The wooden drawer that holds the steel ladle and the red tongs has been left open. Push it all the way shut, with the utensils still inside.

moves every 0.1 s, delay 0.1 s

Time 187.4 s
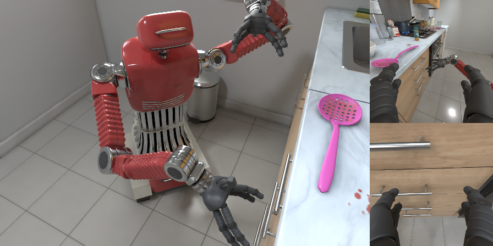C541 R541657333576553462455500411126t518426646i518574647m482574647r482426647e440668392 L558582433486530406401499514126t518574647i518426647m482426647r482574647e611606544

R467484516
R476487512
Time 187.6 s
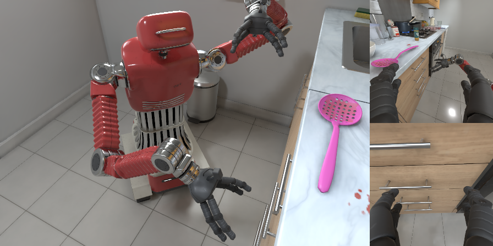C541 R533654337576553462455500411126t518426646i518574647m482574647r482426647e433671392 L558582433486530406401499514126t518574647i518426647m482426647r482574647e611606544

R484490508
R492493505
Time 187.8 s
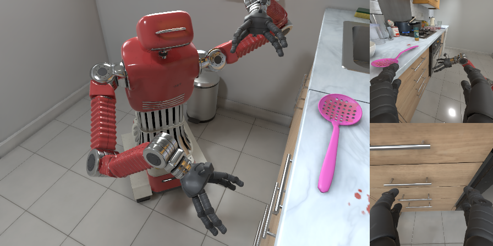C541 R529652339576553462455500410126t518426646i518574647m482574647r482426647e429672392 L558582433486530406401499514126t518574647i518426647m482426647r482574647e611606544

hold
hold
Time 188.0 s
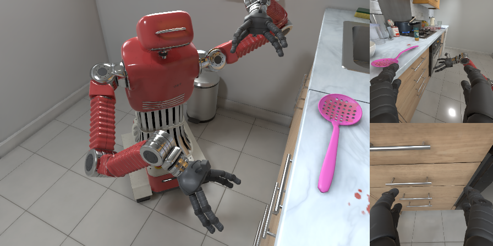C541 R528651340576553462456500410126t518426646i518574647m482574647r482426647e427672392 L558582433486530406401499514126t518574647i518426647m482426647r482574647e611606544

hold
hold
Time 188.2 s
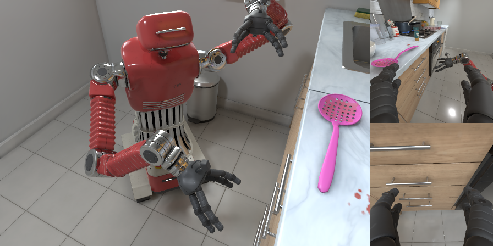C541 R528651340576553462456500410126t518426646i518574647m482574647r482426647e427672392 L558582433486530406401499514126t518574647i518426647m482426647r482574647e611606544

hold
hold
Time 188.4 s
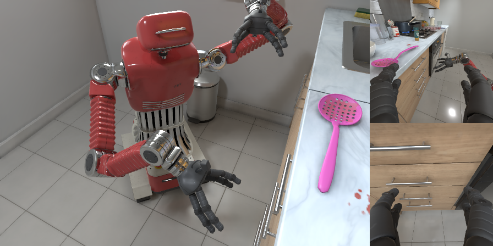C541 R528651340576553462456500410126t518426646i518574647m482574647r482426647e427672392 L558582433486530406401499514126t518574647i518426647m482426647r482574647e611606544

hold
hold
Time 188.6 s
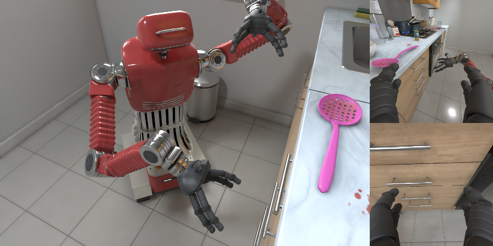C541 R528651340576553462456500410126t518426646i518574647m482574647r482426647e427672392 L558582433486530406401499514126t518574647i518426647m482426647r482574647e611606544

hold
hold
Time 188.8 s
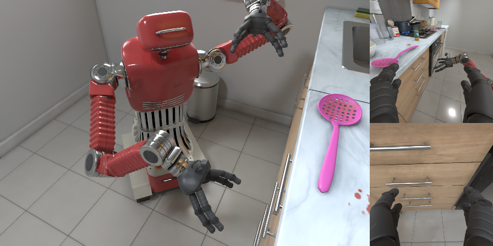C541 R528651340576553462456500410126t518426646i518574647m482574647r482426647e427672392 L558582433486530406401499514126t518574647i518426647m482426647r482574647e611606544

hold
hold
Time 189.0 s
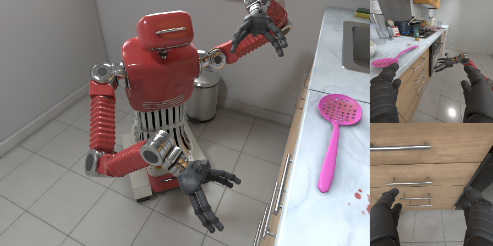C541 R528651340576553462456500410126t518426646i518574647m482574647r482426647e427672392 L558582433486530406401499514126t518574647i518426647m482426647r482574647e611606544

hold
hold
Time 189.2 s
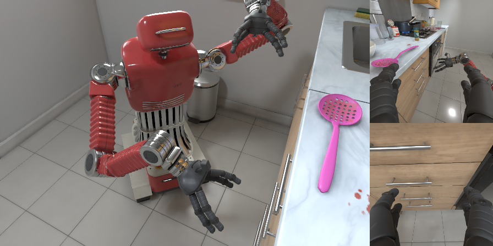C541 R528651340576553462456500410126t518426646i518574647m482574647r482426647e427672392 L558582433486530406401499514126t518574647i518426647m482426647r482574647e611606544

hold
hold
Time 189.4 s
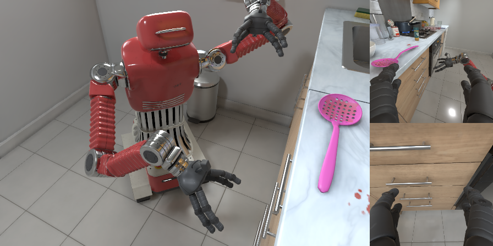C541 R528651340576553462456500410126t518426646i518574647m482574647r482426647e427672392 L558582433486530406401499514126t518574647i518426647m482426647r482574647e611606544

done
